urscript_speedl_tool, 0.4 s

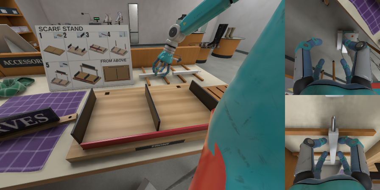R 97 254 541, -33 94 -4, -54 -23 -81, 42, tips 0 -28 123, 28 0 123, 0 28 123, -28 0 123. L -447 51 -127, 0 100 0, -5 0 100, 70, tips 0 42 123, 42 0 123, 0 -42 123, -42 0 123. Base. Head -48 38. Camera 283, 0 62 79, 100 0 0

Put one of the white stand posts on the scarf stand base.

speedl(in_tool([0.000, 0.001, 0.005, 0.00, 0.00, 0.00]), a=5) # right
rq_move(171) # right
set_thumb([0.000, 0.000, 0.000]) # right
set_index([0.000, 0.000, 0.000]) # right
set_middle([0.000, 0.000, 0.000]) # right
set_ring([0.000, 0.000, 0.000]) # right
speedl(in_tool([0.000, 0.000, 0.000, 0.00, 0.00, 0.00]), a=5) # left
rq_move(114) # left
set_thumb([0.000, 0.000, 0.000]) # left
set_index([0.000, 0.000, 0.000]) # left
set_middle([0.000, 0.000, 0.000]) # left
set_ring([0.000, 0.000, 0.000]) # left
set_base([0.000, 0.000, 0.000])
set_head([0.00, 0.00])
